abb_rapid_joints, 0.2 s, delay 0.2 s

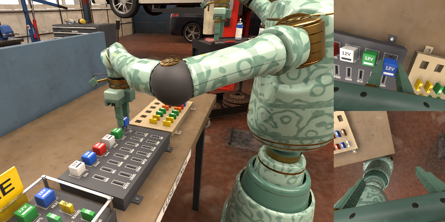R joints 142 61 -101 132 -98 119 -150, 331 -241 300, 0 0 -100, 0 -100 0, 110. L joints 84 45 -77 87 115 -111 77, 548 280 80, -1 0 -100, 1 -100 0, 27. Torso joints 289. Base. Camera 172 838 427, 33 -84 -43, -93 -36 -1
T_ROB_R: MoveAbsJ [141.5,61.2,-101.1,131.8,-97.7,118.6,-149.7], vmax, fine, tool0;
T_ROB_R: g_MoveTo 110.0;
T_ROB_L: MoveAbsJ [83.8,45.4,-77.3,87.0,115.4,-111.2,76.8], vmax, fine, tool0;
T_ROB_L: g_MoveTo 26.7;
Set_torso [289.0];
Set_base [0.0,0.0,0.0];

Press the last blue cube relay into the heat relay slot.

T_ROB_L: MoveAbsJ [83.0,45.2,-77.2,86.7,114.4,-110.4,76.1], vmax, fine, tool0;
T_ROB_L: g_MoveTo 0.0;
